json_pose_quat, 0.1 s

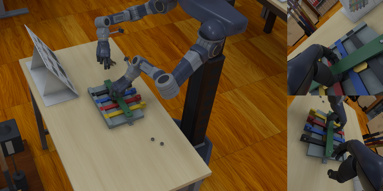R 439 -201 971, -1 0 -100, 36 93 0, 35, tips 14 22 124, 24 71 125, 7 71 126, -10 40 66, -22 39 59. L 460 2 907, 1 0 -100, -100 -2 -1, 30, tips 16 -24 124, 24 -69 126, 7 -69 125, -10 -43 56, -22 -42 51. Base. Camera 1056 1321 2307, -36 -63 -69, -89 45 5
{"right": {"position": [0.439, -0.201, 0.971], "rotation": [0.004, -0.182, -0.983, -0.001], "gripper": 0.035, "thumb": [0.014, 0.022, 0.124], "index": [0.024, 0.071, 0.125], "middle": [0.007, 0.071, 0.126], "ring": [-0.010, 0.040, 0.066], "little": [-0.022, 0.039, 0.059]}, "left": {"position": [0.460, 0.002, 0.907], "rotation": [0.003, -0.713, 0.701, -0.006], "gripper": 0.030, "thumb": [0.016, -0.024, 0.124], "index": [0.024, -0.069, 0.126], "middle": [0.007, -0.069, 0.125], "ring": [-0.010, -0.043, 0.056], "little": [-0.022, -0.042, 0.051]}, "base": [0.000, 0.000, 0.000]}

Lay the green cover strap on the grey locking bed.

{"right": {"position": [0.438, -0.201, 0.972], "rotation": [0.003, -0.182, -0.983, 0.000], "thumb": [0.015, 0.021, 0.124], "index": [0.024, 0.070, 0.125], "little": [-0.021, 0.040, 0.059]}, "left": {"position": [0.460, 0.002, 0.903], "gripper": 0.015, "thumb": [0.020, -0.057, 0.111], "index": [0.022, -0.051, 0.120], "middle": [0.006, -0.053, 0.119]}}
